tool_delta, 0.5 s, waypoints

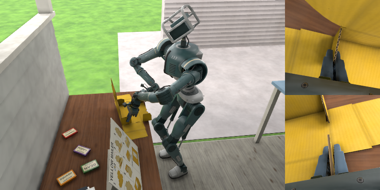R -66 1038 1453, -81 53 -24, -29 0 96, 8. L -111 1014 1193, -40 91 -12, -29 0 96, 2. Base. Camera 1839, 0 56 83, 100 0 0

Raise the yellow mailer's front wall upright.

R499501501500500500492 L494500505500506500498 B500500500
